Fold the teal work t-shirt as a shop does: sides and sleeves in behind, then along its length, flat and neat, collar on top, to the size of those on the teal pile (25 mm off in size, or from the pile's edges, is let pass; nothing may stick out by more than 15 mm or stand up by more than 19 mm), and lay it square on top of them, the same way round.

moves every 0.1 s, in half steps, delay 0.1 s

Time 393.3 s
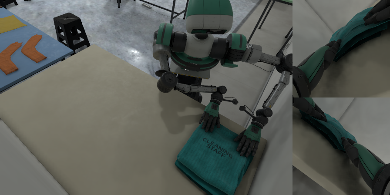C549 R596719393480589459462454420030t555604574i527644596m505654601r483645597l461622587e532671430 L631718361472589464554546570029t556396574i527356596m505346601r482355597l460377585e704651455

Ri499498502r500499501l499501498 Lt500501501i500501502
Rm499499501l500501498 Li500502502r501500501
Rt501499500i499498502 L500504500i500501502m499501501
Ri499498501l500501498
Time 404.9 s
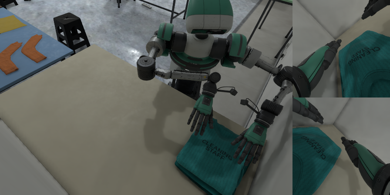C549 R570678371490596475463473411028t556604574i526640601m504653602r482645598l460623585e502647430 L610682341483596478558528576029t556396574i527356597m504347602r482355598l460377585e690653430

R506460534506498498500e493454504 L516466528
R506460537506498498500e494450506 L517468529503500498500
R505462540503498498500e494450509 L517468529505500497500
R505464540503498498500e495452511 L517468529505500497500
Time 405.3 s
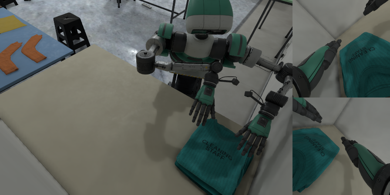C549 R571670379491597478464477410028t556604574i526640601m504653602r482645598l460623585e501638430 L613676348485597480559525577029t556396574i527356597m504347602r482355598l460377585e694651434

R506462537506498498500e496450512 L516468528503500498500
R504464538506498498500e497450514 L516470528503500498500
R504466538504498499500e496454515 L516470528504500495500
R503466537504498499500e497452517 L518470527505500497500
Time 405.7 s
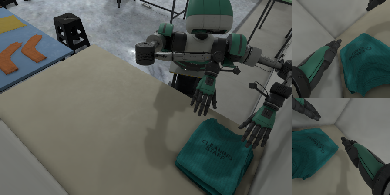C549 R572663388493598481465480409028t556604574i526640601m504653602r482645598l460623585e500627433 L617669354486598483560522577029t556396574i527356597m504347602r482355598l460377585e696648438

R505466535503498498500e497450521 L515470526503500498500
R505470535503498498500e497454521 L516474523503500498500
R503474534504498499500e499460520 L514478522505500497500
R501472531504498499500e498454526 L513474520
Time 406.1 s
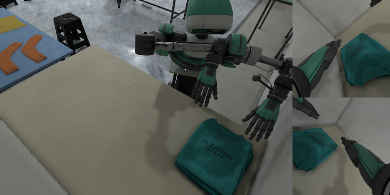C549 R573656396494598484466482408028t556604574i526640601m504653602r482645598l460623585e499617437 L620663359488598486560518578029t556396574i527356597m504347602r482355598l460377585e698646441

R501476531503500498500e498458526 L512480521503500498500
R502478528503500498500e500462524 L512480518503500498500
R502482525e499470520 L510482515503500498500
R502484521e499476517 L509484513
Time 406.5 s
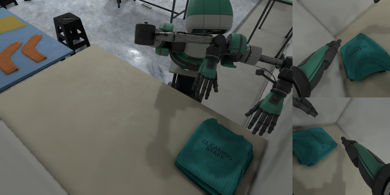C549 R573652401495599486466485407028t556604574i526640601m504653601r482645598l460623585e499608443 L623659363490599488560516578029t556396574i527356597m504347602r482355598l460377585e699645443

R501486519502498499500e499480517 L508488512502500499500
R500488514e499486513 L506492508
Re500492507 L503494505
hold
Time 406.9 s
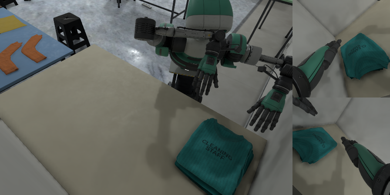C549 R573649406495599487467486407028t556604574i526640601m504653601r482645598l460623585e499604446 L625656366491599489560515578029t556396574i527356597m504347602r482355598l460377585e700645444

hold
hold
hold
hold
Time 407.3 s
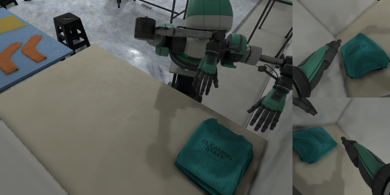C549 R573649405495599487467486407028t556604574i526640601m504653601r482645598l460623585e499603446 L625656366491599489560515578029t556396574i527356597m504347602r482355598l460377585e700645444

hold
hold
hold
hold
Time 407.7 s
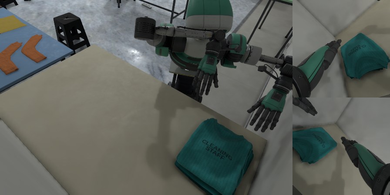C549 R573649405495599487467486407028t556604574i526640601m504653601r482645598l460623585e499603446 L625656366491599489560515578029t556396574i527356597m504347602r482355598l460377585e700645444

done
